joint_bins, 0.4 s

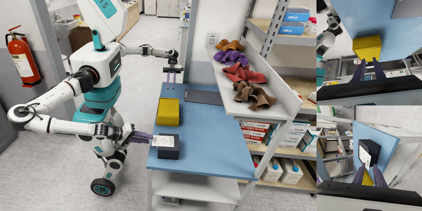R joints 90 114 -119 132 -77 10 -113, 403 -340 908, 77 41 -50, -53 -3 -85, 30. L joints 64 53 -60 97 -65 68 -54, 482 111 968, 2 -77 -64, 100 3 0, 28. Torso joints 336. Base. Camera 521 -1021 1621, -9 81 -58, 99 12 2

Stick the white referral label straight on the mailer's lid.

113 106 138 117 106 114 159 54 128 128 128 128 128 128 128 56 128 128 128 128
